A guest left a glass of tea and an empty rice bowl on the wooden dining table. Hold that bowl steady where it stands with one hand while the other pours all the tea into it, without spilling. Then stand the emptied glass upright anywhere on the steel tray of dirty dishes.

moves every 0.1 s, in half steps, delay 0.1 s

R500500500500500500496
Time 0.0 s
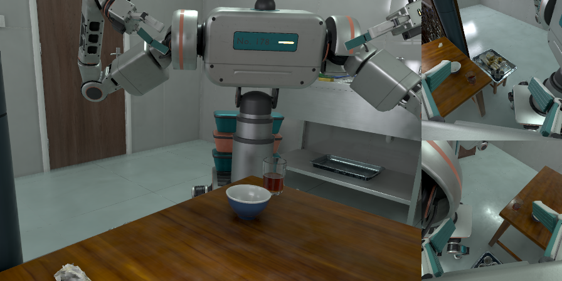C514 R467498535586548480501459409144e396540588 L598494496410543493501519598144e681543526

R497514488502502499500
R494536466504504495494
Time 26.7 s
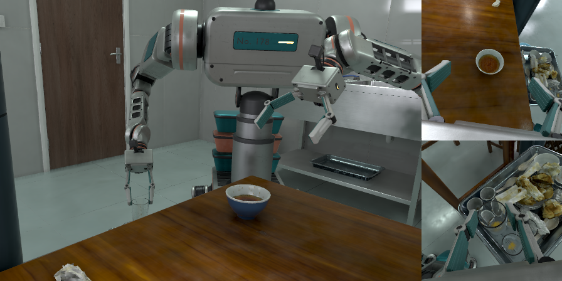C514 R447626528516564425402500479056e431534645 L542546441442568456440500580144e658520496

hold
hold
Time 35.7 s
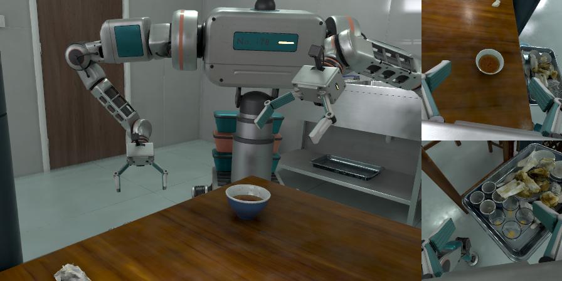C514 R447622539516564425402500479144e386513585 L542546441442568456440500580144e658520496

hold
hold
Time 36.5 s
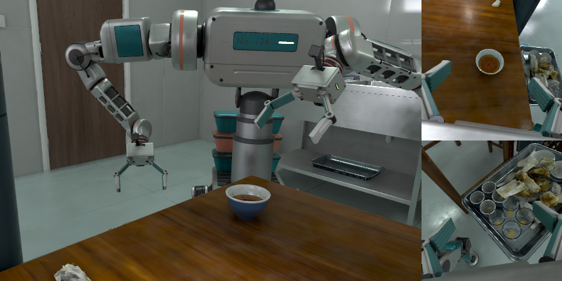C514 R447622539516564425402500479144e386513585 L542546441442568456440500580144e658520496

hold
hold
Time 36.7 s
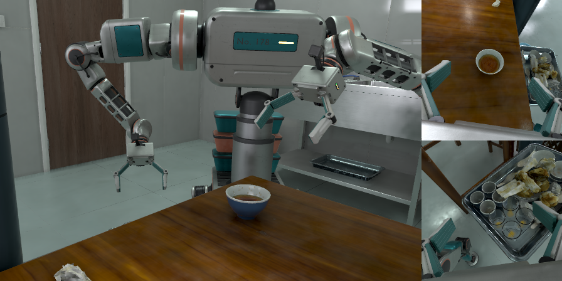C514 R447622539516564425402500479144e386513585 L542546441442568456440500580144e658520496

hold
hold
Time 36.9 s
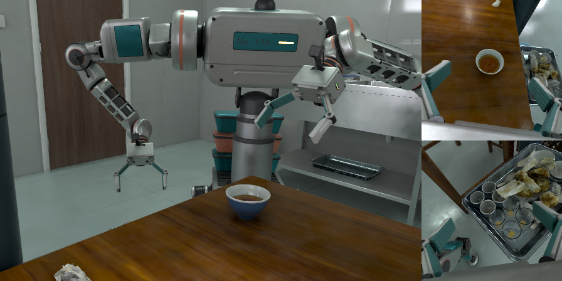C514 R447622539516564425402500479144e386513585 L542546441442568456440500580144e658520496

hold
hold
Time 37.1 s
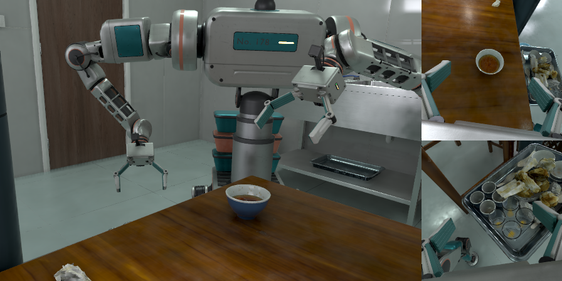C514 R447622539516564425402500479144e386513585 L542546441442568456440500580144e658520496

hold
hold
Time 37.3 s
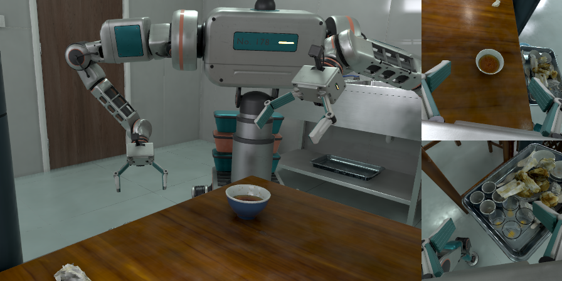C514 R447622539516564425402500479144e386513585 L542546441442568456440500580144e658520496

hold
hold
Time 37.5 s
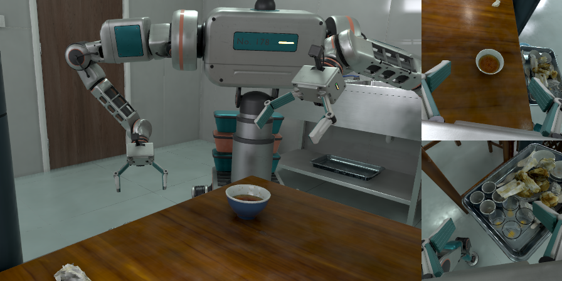C514 R447622539516564425402500479144e386513585 L542546441442568456440500580144e658520496

done
